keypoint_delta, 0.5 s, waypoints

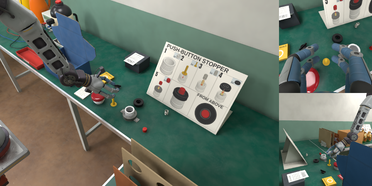R -132 704 764, 65 67 36, 48 0 -88, 32, tips 18 -24 147, 18 24 146, -18 24 146, -18 -24 146. Base. Camera 811, 0 69 72, 100 0 0

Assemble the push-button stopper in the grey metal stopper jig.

R502532500504500493497500507t500505499i500495499m500495499r500505499 B500500500
